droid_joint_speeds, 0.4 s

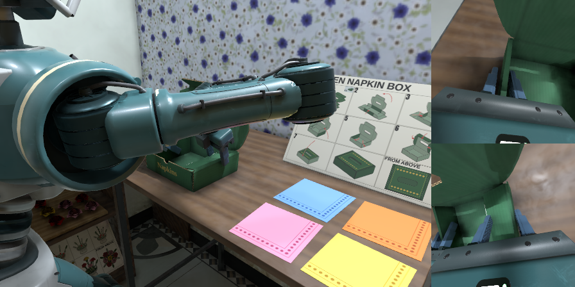R joints 98 37 -106 120 66 -65 93, 452 -74 67, 40 19 -90, -1 -98 -21, 49. L joints 83 40 -110 130 19 -84 101, 455 125 34, 77 1 -64, -2 -100 -4, 24. Torso joints 331. Base. Camera -129 -625 421, 67 64 -37, 69 -73 -1

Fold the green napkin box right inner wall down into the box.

[0.07, -0.38, -0.17, -0.03, -0.23, -0.42, 0.25, 0.67, 0.00, 0.00, 0.00, 0.00, 0.01, 0.00, 0.00, 0.78, -0.002, 0.000, 0.000, 0.000]
